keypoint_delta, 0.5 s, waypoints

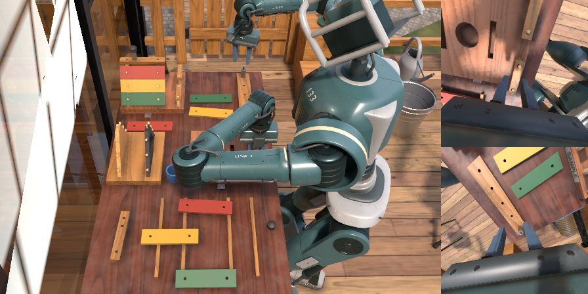R 95 950 1354, 0 100 0, -95 0 32, 38. L 129 1008 934, 0 100 0, 100 0 1, 26. Base. Camera 1098, 1 72 69, 100 -2 0

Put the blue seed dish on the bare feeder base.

R500500500 L406480491541500500459500498 B500500500
